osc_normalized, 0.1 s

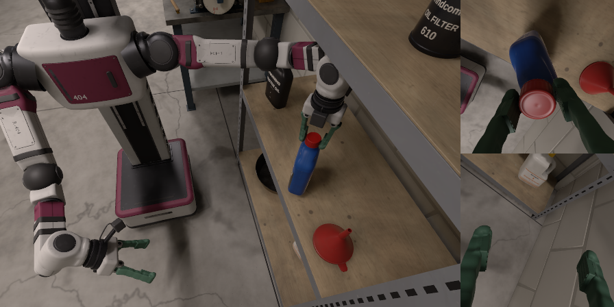R 541 63 655, 13 73 -67, 90 20 39, 100. L 387 557 864, 6 3 -100, 70 71 6, 38. Camera 727 252 1373, -55 13 -82, 22 98 1

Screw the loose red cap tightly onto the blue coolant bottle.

[-0.016, -0.016, -0.074, 0.136, 0.129, -0.164, -1.00, 0.126, -0.074, 0.004, 0.015, -0.039, -0.044, 0.44]
